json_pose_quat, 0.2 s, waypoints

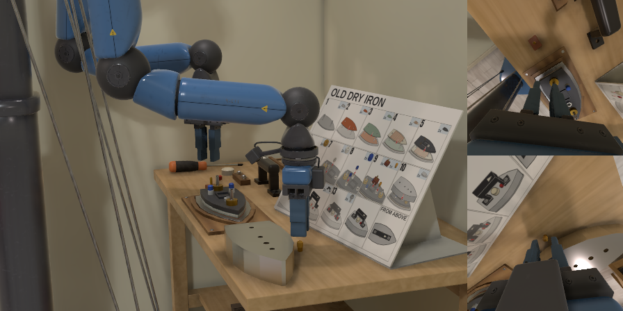R 386 -314 847, 0 0 -100, -46 -89 0, 26. L 305 70 911, 0 -1 -100, 73 -68 0, 22. Base. Camera -77 -1615 1296, 25 94 -22, 97 -26 -3
{"right": {"position": [0.386, -0.314, 0.847], "rotation": [0.001, -0.971, 0.239, -0.001], "gripper": 0.026}, "left": {"position": [0.305, 0.070, 0.911], "rotation": [0.003, 0.917, 0.398, -0.003], "gripper": 0.022}, "base": [0.000, 0.000, 0.000]}

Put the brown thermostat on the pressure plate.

{"left": {"position": [0.310, 0.094, 0.922], "rotation": [-0.001, 0.883, 0.469, 0.002], "gripper": 0.042}}
